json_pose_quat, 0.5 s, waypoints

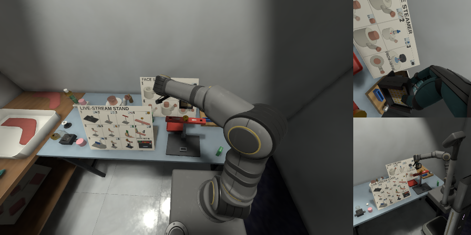R 476 130 1119, 0 -54 -84, 100 -4 3, 11, tips 14 25 104, 21 49 106, 5 49 105. Base. Head 2 52. Camera 15 162 1543, 62 2 -78, 4 -100 0
{"arm": {"position": [0.476, 0.130, 1.119], "rotation": [0.205, 0.697, 0.660, -0.192], "gripper": 0.011, "thumb": [0.014, 0.025, 0.104], "index": [0.021, 0.049, 0.106], "middle": [0.005, 0.049, 0.105]}, "base": [0.000, 0.000, 0.000], "head": [0.039, 0.900]}

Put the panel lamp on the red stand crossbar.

{"arm": {"position": [0.413, 0.217, 1.115], "rotation": [0.208, 0.709, 0.646, -0.194], "gripper": 0.000, "thumb": [0.016, 0.039, 0.099], "index": [0.019, 0.041, 0.103], "middle": [0.005, 0.044, 0.103]}, "head": [0.037, 0.897]}
